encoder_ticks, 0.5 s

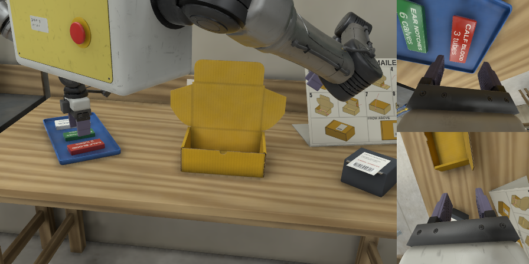R joints 59 21 -44 58 77 -102 -90, 625 -172 262, -24 43 -87, 88 47 -2, 50. L joints 24 82 -80 125 45 -53 37, 227 403 89, 0 -1 -100, -35 -94 1, 71. Torso joints 492. Base. Camera -498 -601 608, 73 55 -41, 61 -79 2
2714,2282,1548,2713,2923,890,1023,50,2324,2980,1135,3467,2556,1447,2471,71,492,0,0,2048

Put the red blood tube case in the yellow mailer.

2729,2272,1545,2684,2928,880,974,50,2320,2993,1133,3461,2559,1464,2453,71,492,0,0,2048
